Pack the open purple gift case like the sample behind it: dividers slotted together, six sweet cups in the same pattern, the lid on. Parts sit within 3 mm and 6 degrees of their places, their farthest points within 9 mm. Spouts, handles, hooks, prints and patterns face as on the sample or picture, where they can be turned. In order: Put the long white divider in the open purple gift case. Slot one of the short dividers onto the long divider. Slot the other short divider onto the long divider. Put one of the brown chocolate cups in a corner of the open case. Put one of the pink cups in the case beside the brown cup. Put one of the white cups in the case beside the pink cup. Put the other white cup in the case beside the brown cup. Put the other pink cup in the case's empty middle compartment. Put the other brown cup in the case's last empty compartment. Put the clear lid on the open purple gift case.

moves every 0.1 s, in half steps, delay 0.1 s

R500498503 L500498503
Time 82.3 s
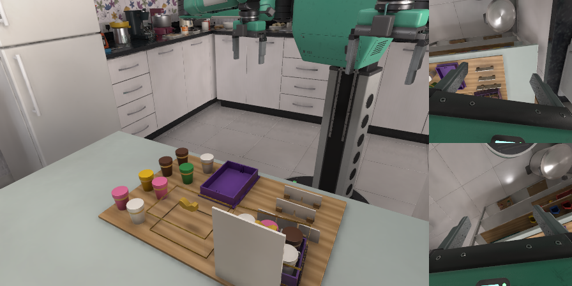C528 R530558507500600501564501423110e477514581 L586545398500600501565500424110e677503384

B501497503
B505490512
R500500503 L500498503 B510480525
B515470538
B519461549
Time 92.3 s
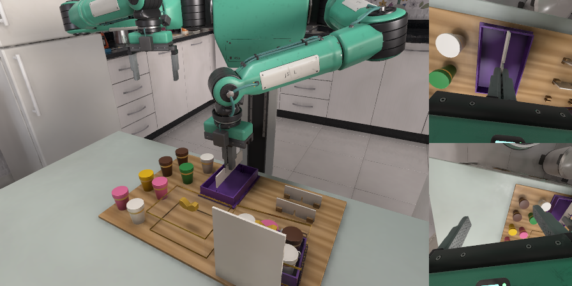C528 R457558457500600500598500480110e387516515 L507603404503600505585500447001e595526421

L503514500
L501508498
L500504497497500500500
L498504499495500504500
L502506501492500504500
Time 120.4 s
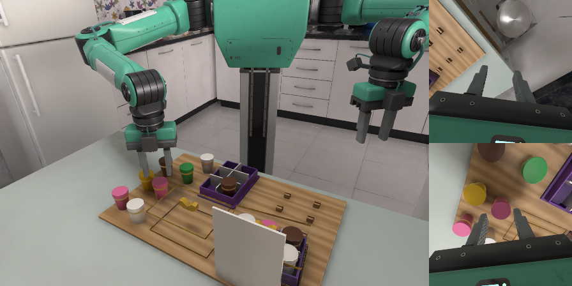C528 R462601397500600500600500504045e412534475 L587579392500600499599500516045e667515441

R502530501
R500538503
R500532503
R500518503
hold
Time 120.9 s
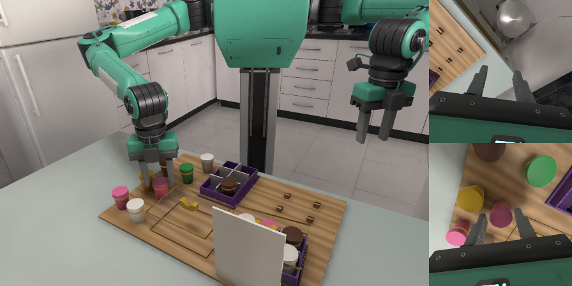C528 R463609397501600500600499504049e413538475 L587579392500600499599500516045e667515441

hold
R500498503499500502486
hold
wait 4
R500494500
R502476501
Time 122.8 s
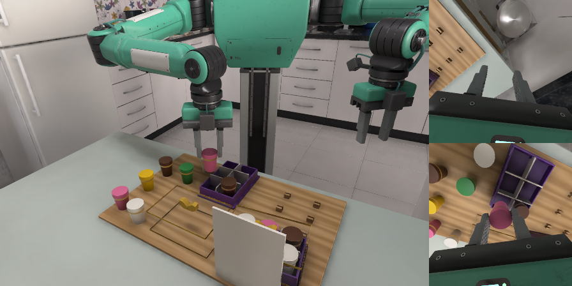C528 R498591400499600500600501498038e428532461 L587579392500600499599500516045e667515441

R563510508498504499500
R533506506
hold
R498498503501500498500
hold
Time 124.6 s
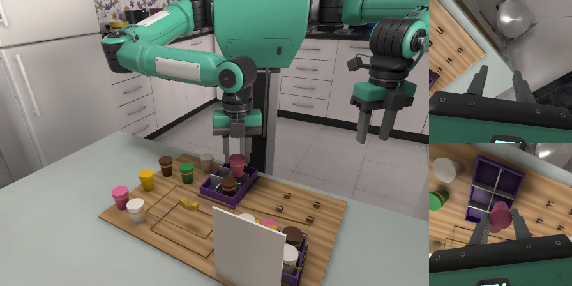C528 R512599402500600500600500496038e437538457 L587579392500600499599500516045e667515441

R498540503
R499526502
R499514502
hold
hold
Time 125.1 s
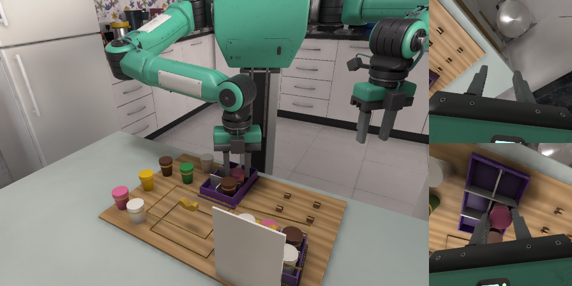C528 R511607401500600500600500496038e438541457 L587579392500600499599500516045e667515441

R499500504500500500510
R499500504500500500507
hold
R499498502
hold
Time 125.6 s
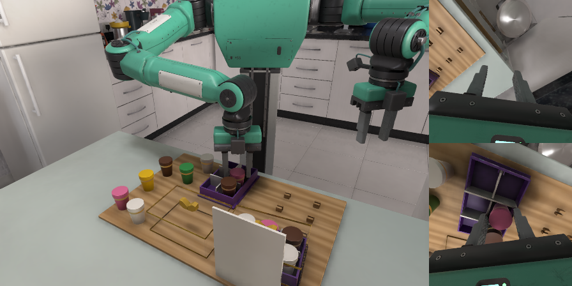C528 R512608402500600500600500496045e438541457 L587579392500600499599500516045e667515441

hold
R498486503
R495466507500498500500
R479452527500494500500
R453456555500488500500
R433470577500484500500
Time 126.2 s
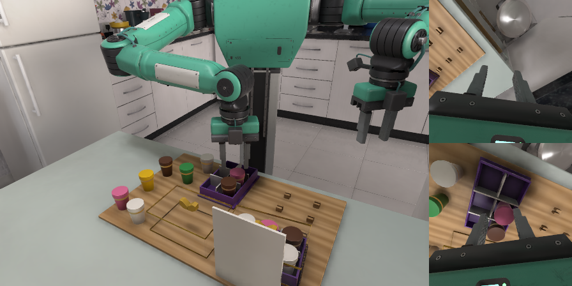C528 R507600407500600500600500500045e431537460 L588579391500600500599500516045e667515441

R424490589500482500500
R433506580500484500500
R449516562502488501500
R468516538502492501500
R487508518
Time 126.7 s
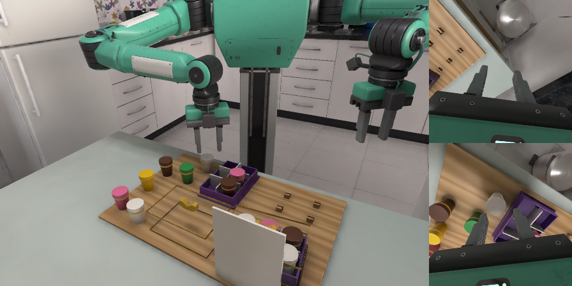C528 R492601424500600500599500512045e415537473 L587579392500600499599500516045e667515441

R498502506500498500500
hold
hold
R496514502500500500504
R496528502
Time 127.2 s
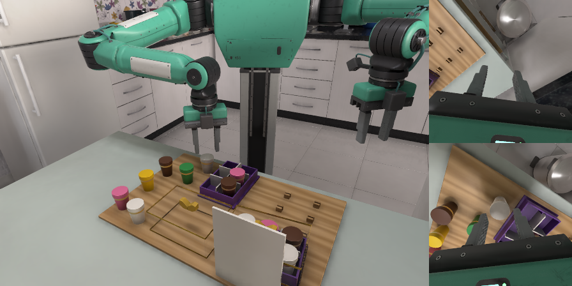C528 R492602424500600500599500513049e414537473 L587579392500600499599500516045e667515441

R496536502
R499532502
R499518502
hold
hold
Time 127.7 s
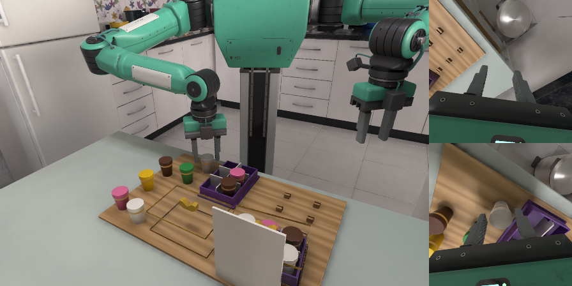C528 R492609424500600500599500513049e415540474 L587579392500600499599500516045e667515441

R500498503500500500486
hold
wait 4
R500494500
R502472501500502500500
R508448499500504500500
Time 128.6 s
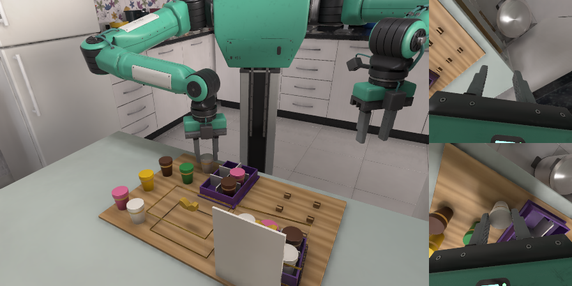C528 R492608424500600500599500513038e415539474 L587579392500600499599500516045e667515441

R533426484500508500500
R563418471500514500500
R592436457500518500500
R603466453500518500500
R591494459500514500500
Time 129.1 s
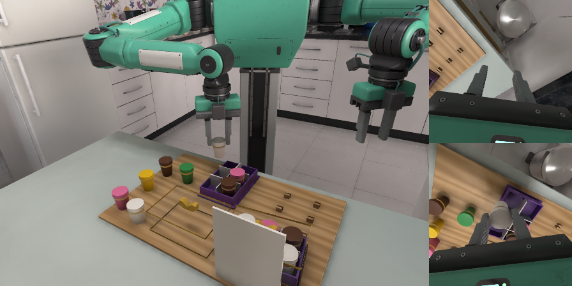C528 R503592418499600500600501503038e424534465 L587579392500600499599500516045e667515441

R564508472498510499500
R531510488
hold
R499498502
hold
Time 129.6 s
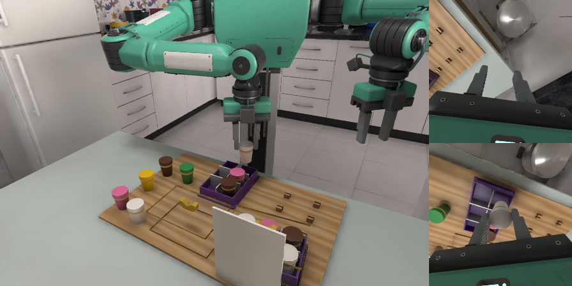C528 R518593411500600500600500496038e437535456 L587579392500600499599500516045e667515441

R499500502
R499512502
R496526502
R496542502
R496550502
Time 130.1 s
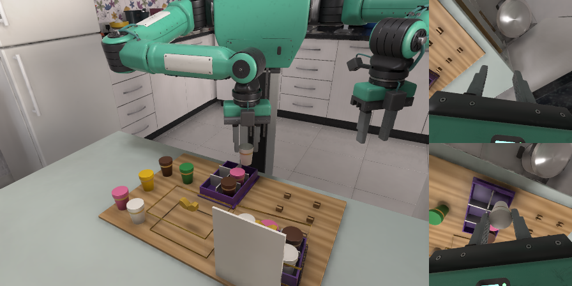C528 R518596411500600500600500496038e437536457 L587579392500600499599500516045e667515441

R500548503
R500538503
R499526502
R498514503
R499504502
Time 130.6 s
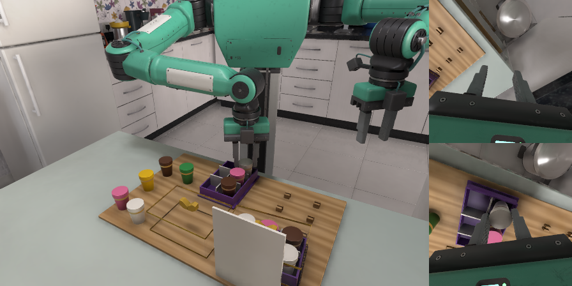C528 R518607411500600500600500496038e438542458 L587579392500600499599500516045e667515441

hold
hold
R499498502
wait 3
R498498503500500500507
hold
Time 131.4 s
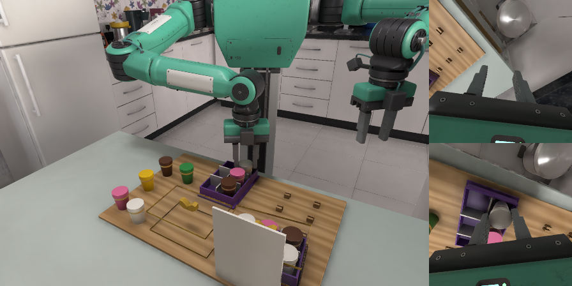C528 R518607411500600500600500496040e438542458 L587579392500600499599500516045e667515441

hold
R499498502
hold
R499500502
R496492502
R490474497
R470458486
R432460468
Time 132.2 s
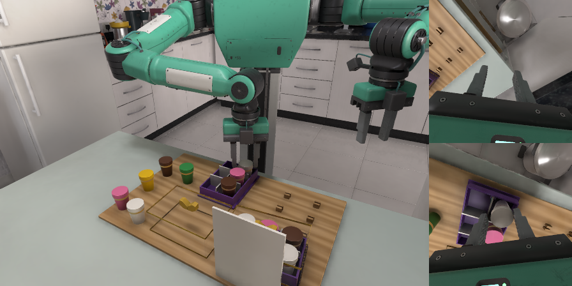C528 R516604410500600500600500496045e436539458 L587579392500600499599500516045e667515441

R399470452
R386480443
R384488442
R386494443
R386496443
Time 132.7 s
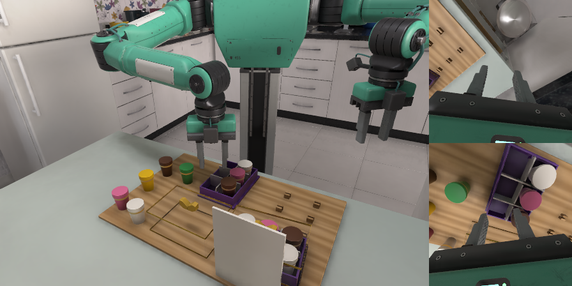C528 R490598397500600500600500496045e425535464 L587579392500600499599500516045e667515441

R386498443
R384502442
R386506443
R397510448
R419510459
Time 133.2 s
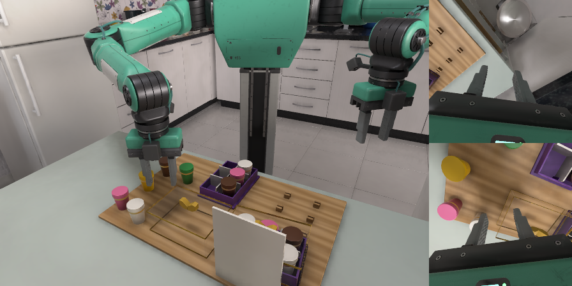C528 R461599381500600500600500496045e423533465 L587579392500600499599500516045e667515441

R445508473
R475504490
hold
hold
R500498503
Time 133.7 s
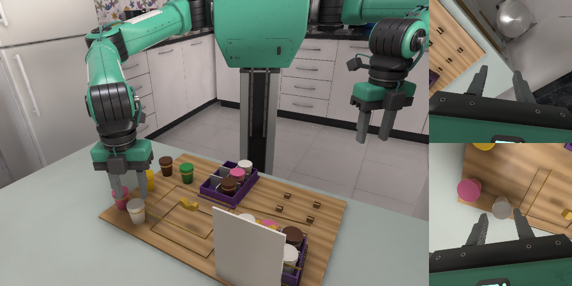C528 R452601376500600500600500496045e424534464 L587579392500600499599500516045e667515441

hold
R499500502500500500504
R502512501
R503526502
R503534502
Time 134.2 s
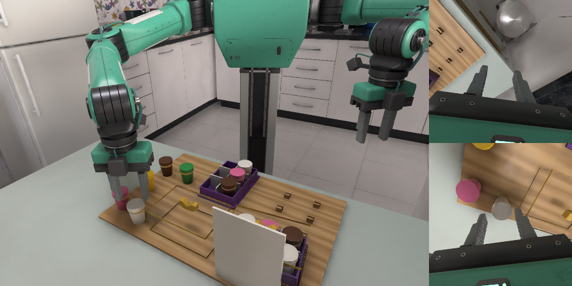C528 R452604376500600500600500496049e425535464 L587579392500600499599500516045e667515441

R500532503
R500522503
R500508503
hold
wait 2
R500498503500500500486
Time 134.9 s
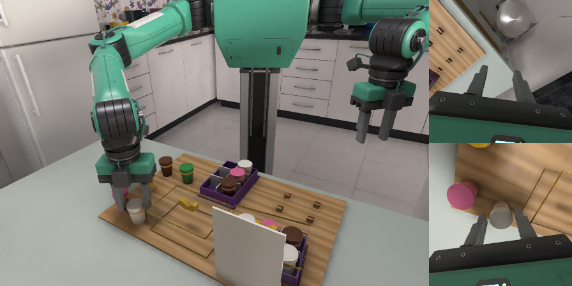C528 R452609376500600500600500496049e426537464 L587579392500600499599500516045e667515441

hold
hold
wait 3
R499496502
R500478503
R504456505500498500500
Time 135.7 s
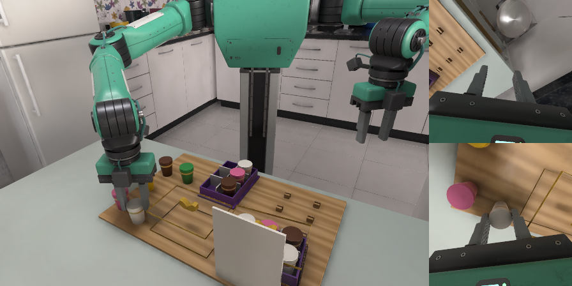C528 R452609376500600500600500496038e426537464 L587579392500600499599500516045e667515441

R524434515500488500500
R551424529500476500500
R575430539500470500500
R590450547500468500500
R597468550500468500500
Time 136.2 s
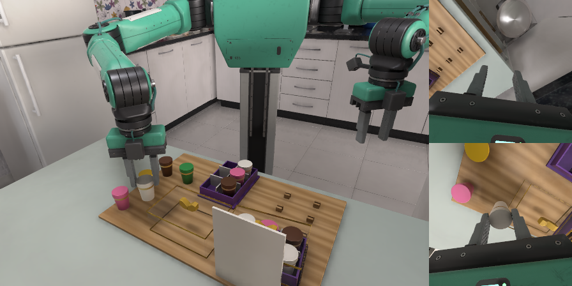C528 R464593382500600500599500513038e422530465 L587579392500600499599500516045e667515441

R599482554501470498500
R602494553501470498500
R600506552500468500500
R583514545500474500500
R560516533501480498500
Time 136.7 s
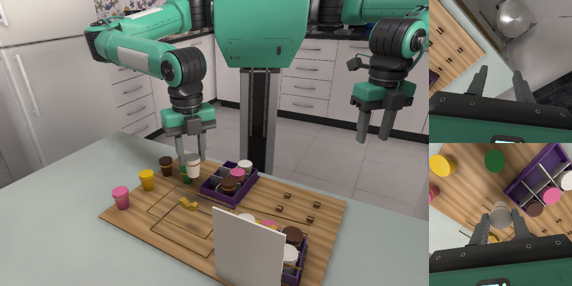C528 R489591395500600500592501540038e426530462 L587579392500600499599500516045e667515441

R533512519501488498500
hold
hold
hold
R499512502
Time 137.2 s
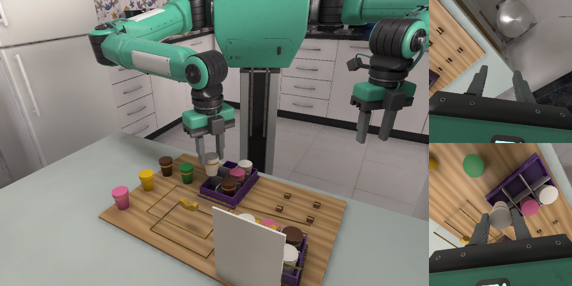C528 R495593398500600500589500546038e428531461 L587579392500600499599500516045e667515441

R500526503
R500542503
R499548502
R499548502
R499538502
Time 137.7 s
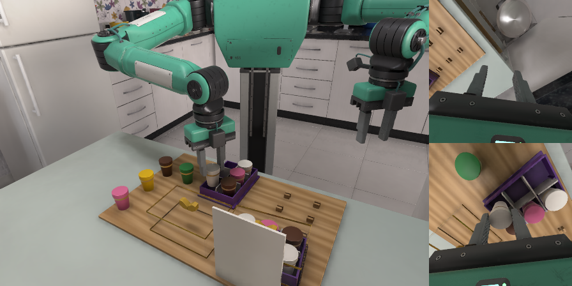C528 R496603398500600500589500546038e429537461 L587579392500600499599500516045e667515441

R499526502
R498514503
R498504503
hold
R499500502
hold
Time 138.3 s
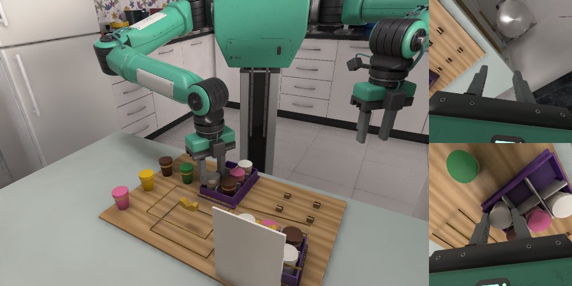C528 R496607398500600500589500546038e429538462 L587579392500600499599500516045e667515441

R499500502500500500510
R499500502500500500507
hold
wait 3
R498492503
R492476501500502500500
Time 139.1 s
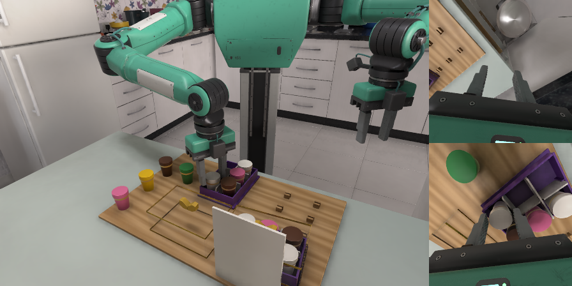C528 R496608398500600500589500546045e430539462 L587579392500600499599500516045e667515441

R481460499500506500500
R444456492500514500500
R408464488498520499500
R386476485498524499500
R381486484500526500500
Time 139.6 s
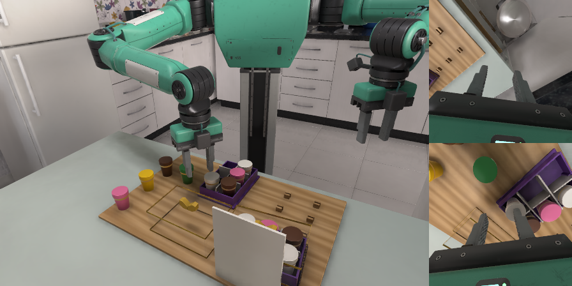C528 R485600396500600500592500538045e423534465 L588579392500600499599500516045e667515441

R380494483500526500500
R382500482500526500500
R384504484500526500500
R387508483500524500500
R406510487499520502500
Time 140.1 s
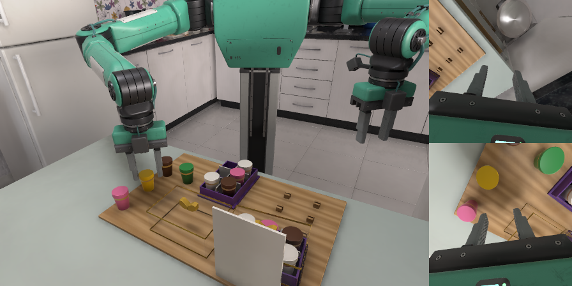C528 R452599390501600500599499513045e412533475 L587579392500600499599500516045e667515441

R433512491499516502500
R466506496
hold
R500498503
hold
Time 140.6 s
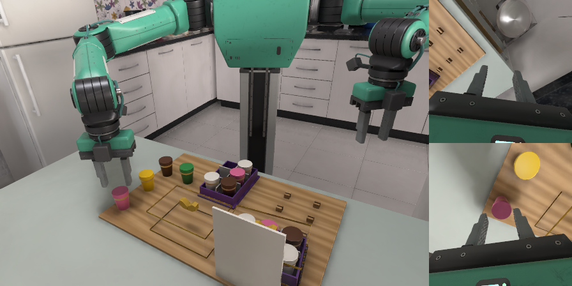C528 R439601388500600500600500504045e411533476 L587579392500600499599500516045e667515441

hold
hold
R503498502
hold
hold
hold
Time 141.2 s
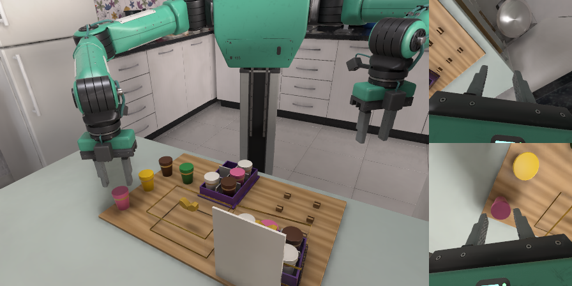C528 R440601388500600500600500504045e411533476 L587579392500600499599500516045e667515441

R502514501500500500504
R502530501
R502538501
R499532502
R499518502
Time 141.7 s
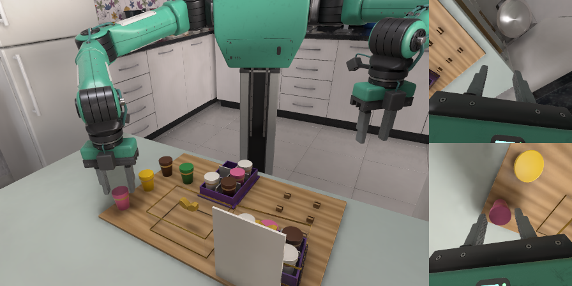C528 R440607388500600500600500505049e412535476 L587579392500600499599500516045e667515441

hold
hold
hold
R500498503500500500486
hold
hold
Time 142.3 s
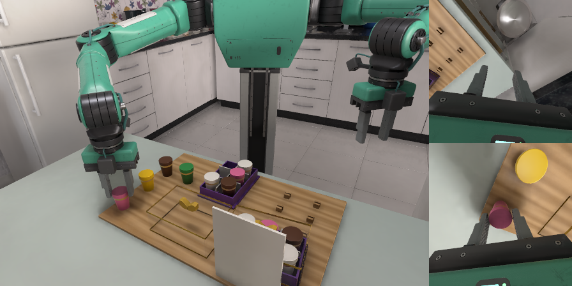C528 R440609388500600500600500504038e412537475 L587579392500600499599500516045e667515441

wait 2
R500496503
R502484504
R505464503
R523444509500498500500
R558432519500494500500
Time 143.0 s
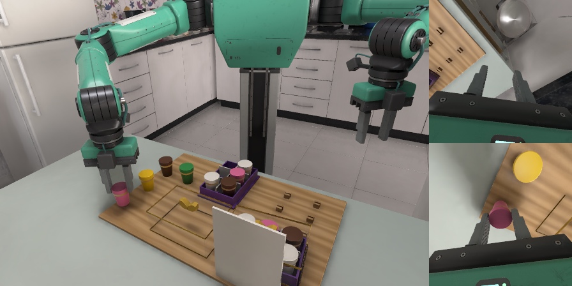C528 R441604388500600500600500504038e411535476 L587579392500600499599500516045e667515441

R588438528500492500500
R603452532500492500500
R608468535500492500500
R610478535500492500500
R612484536501490498500
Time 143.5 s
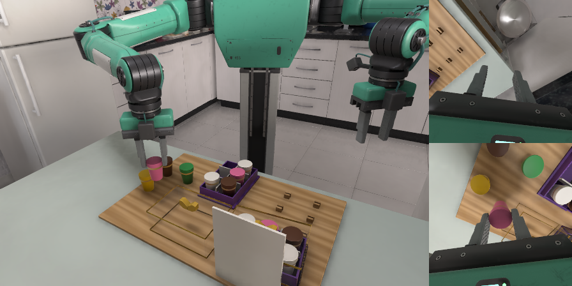C528 R467592397499600500599501512038e414530472 L587579392500600499599500516045e667515441

R614490537501490498500
R614496537500492500500
R612504536500492500500
R599508534501492498500
R576508527501494498500
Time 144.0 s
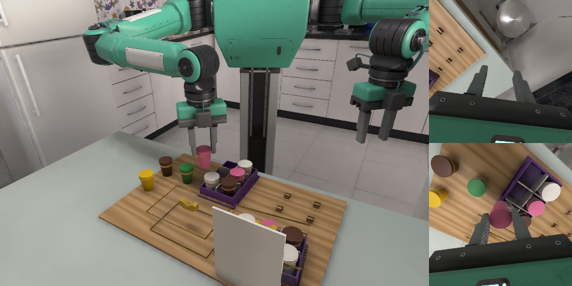C528 R494591405500600500598500519038e422532466 L587579392500600499599500516045e667515441

R547506516
R521504508
R502500504
hold
hold
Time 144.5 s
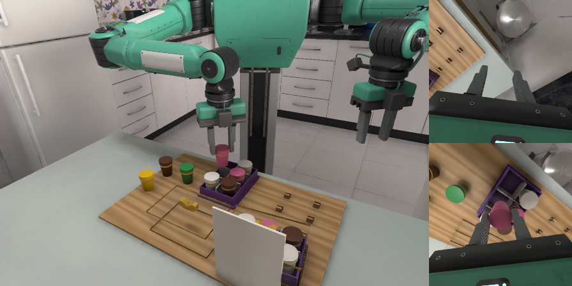C528 R502593408500600500598500521038e427533462 L587579392500600499599500516045e667515441

hold
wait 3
R498512503
R498528503
R498542503
R499548502
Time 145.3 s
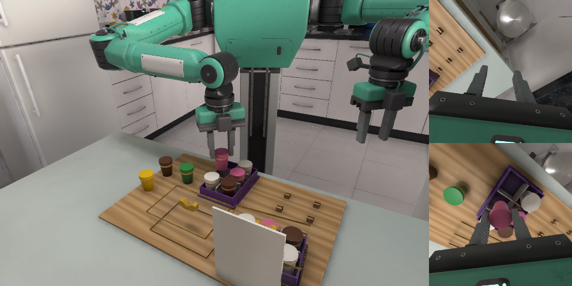C528 R502597408500600500598500521038e427535462 L587579392500600499599500516045e667515441

R499548502
R499540502
R499524502
R500514503
hold
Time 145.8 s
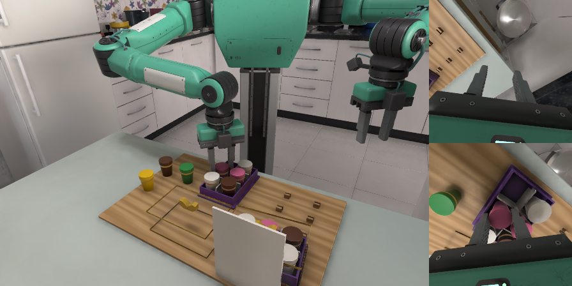C528 R502607408500600500598500521038e428540463 L587579392500600499599500516045e667515441

R499500502
hold
hold
R499500502500500500507
hold
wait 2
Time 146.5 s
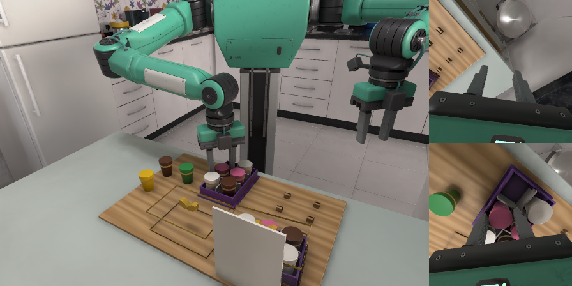C528 R502608407500600500598500521045e428540463 L587579392500600499599500516045e667515441

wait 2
R497486505
R492466504
R469454512
R434458527
R406470539
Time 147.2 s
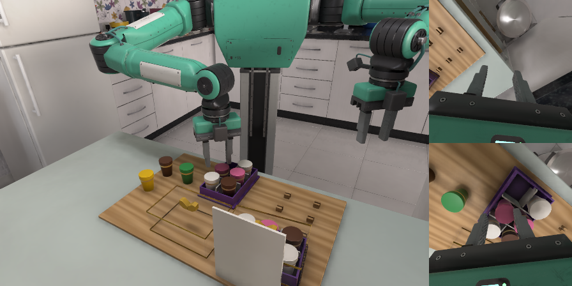C528 R496600410500600500598500521045e422536466 L588579392500600500599500516045e667515441

R393482544
R393496544
R394506542
R406512539
R426512531
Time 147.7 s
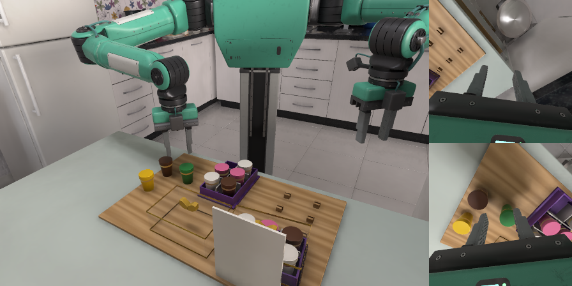C528 R471599419500600500598500521045e406534481 L587579392500600499599500516045e667515441

R454510519
R481506509
hold
R502498501499500502500
hold
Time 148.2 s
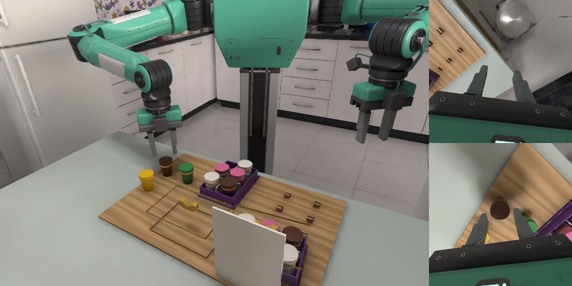C528 R463601422500600500598500521045e400534490 L587579392500600499599500516045e667515441

hold
R499514502500500500504
R497530500
R499536502
R499530502
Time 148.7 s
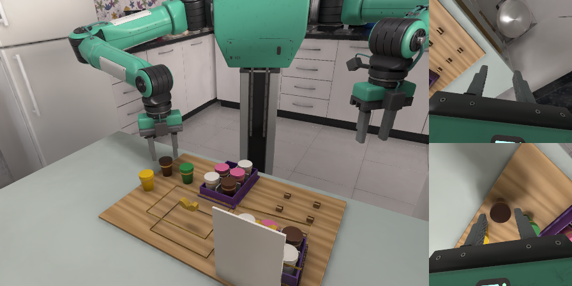C528 R463606422500600500598500521049e401536490 L587579392500600499599500516045e667515441

R500518503
R500506503
hold
hold
R499498502500500500487
hold
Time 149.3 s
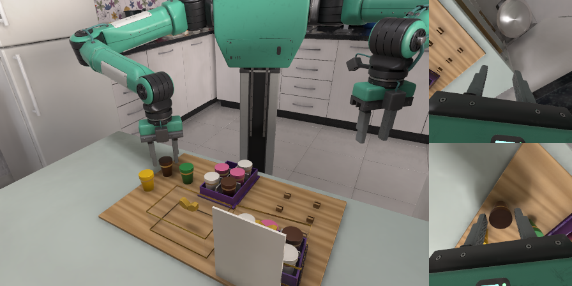C528 R463609422500600500598500521045e401537490 L587579392500600499599500516045e667515441

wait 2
R502498501500500500497
R502496501
R503482502
R506460502e500480493
R528438498e507472480
